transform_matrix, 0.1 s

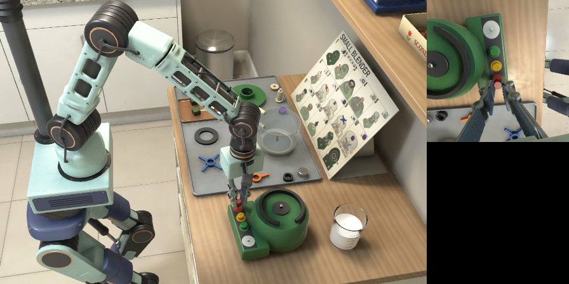R 443 -190 94, -1 0 -100, -98 -20 1, 16. Base. Camera 246 -964 1080, 12 71 -70, 99 -16 0
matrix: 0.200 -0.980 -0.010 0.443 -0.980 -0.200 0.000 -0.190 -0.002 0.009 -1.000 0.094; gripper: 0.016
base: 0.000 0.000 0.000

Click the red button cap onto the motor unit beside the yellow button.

matrix: 0.191 -0.982 0.000 0.443 -0.982 -0.191 0.007 -0.191 -0.007 -0.001 -1.000 0.083; gripper: 0.000
